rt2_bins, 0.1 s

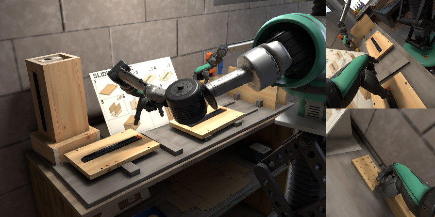R 642 -245 917, -1 0 -100, 95 31 -1, 13, tips 15 33 124, 24 61 125, 6 61 125, -10 40 66, -21 39 59. L 472 299 971, 0 0 -100, 16 99 0, 72, tips 15 13 123, 15 -106 124, 6 -44 74, -10 -40 66, -21 -39 59. Base. Camera -309 1041 1454, 64 -67 -38, -73 -68 -3

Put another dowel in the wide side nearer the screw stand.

0 128 128 123 128 128 128 218 128 128 128 128 128 128 128 128 128 128 128 128 128 128 128 128 128 128 128 128 128 63 128 128 128 128 128 128 128 128 128 128 128 128 128 128 128 128 128 128
